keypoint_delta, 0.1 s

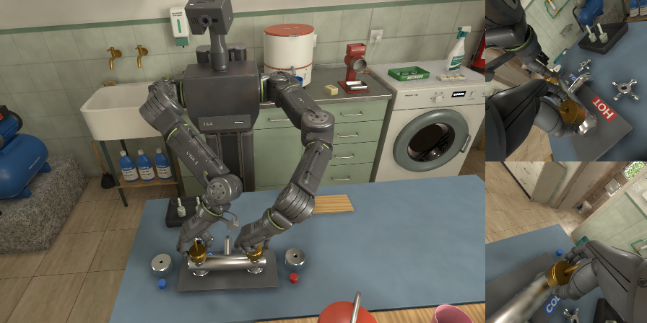R -157 645 515, 0 100 0, -95 0 -32, 38, tips 11 13 104, 20 64 105, 5 63 105, -8 36 47, -18 35 43. L -6 643 516, 0 100 0, 100 0 -7, 38, tips 12 -14 104, 20 -65 106, 4 -65 105, -9 -36 47, -18 -35 43. Base. Camera 735, -3 57 82, 100 6 0

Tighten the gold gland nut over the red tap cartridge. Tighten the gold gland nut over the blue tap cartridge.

R501498499485500502514500500i500500500m500500500r500500501l500500500 L500499499487501507513501494t500500500r500500500l500500500 B500500500
